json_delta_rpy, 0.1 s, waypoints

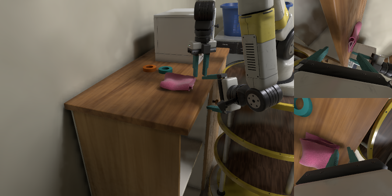R 363 195 950, 1 1 -100, -77 -64 -1, 33. L 299 317 918, 70 -63 -34, 26 -23 94, 110. Camera 163 1135 1306, 40 -80 -45, -90 -42 -5

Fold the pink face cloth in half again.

{"right": {"position": {"x": -3.4, "y": -2.2, "z": 9.0}, "rotation": {"roll": 0.0, "pitch": -0.2, "yaw": 0.1}, "grip": 0.33}, "left": {"position": {"x": -0.6, "y": 0.0, "z": 0.3}, "rotation": {"roll": 0.0, "pitch": -0.4, "yaw": 0.6}}}
